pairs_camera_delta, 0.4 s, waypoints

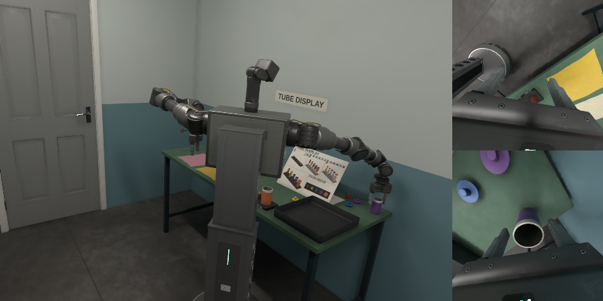R 886 304 1823, -7 95 30, 98 2 19, 80. L -199 7 1974, -7 95 30, 25 -27 93, 88. Base. Camera 1636, 7 -95 -30

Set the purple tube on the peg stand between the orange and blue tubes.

R: position x=-1 y=+5 z=+2 rotation rx=+0.2 ry=+0.1 rz=-0.1 grip=-4 | L: position x=+0 y=+0 z=+0 rotation rx=+0.1 ry=+0.0 rz=+0.0 | base forward=+0 left=+0 turn_left=+0.0
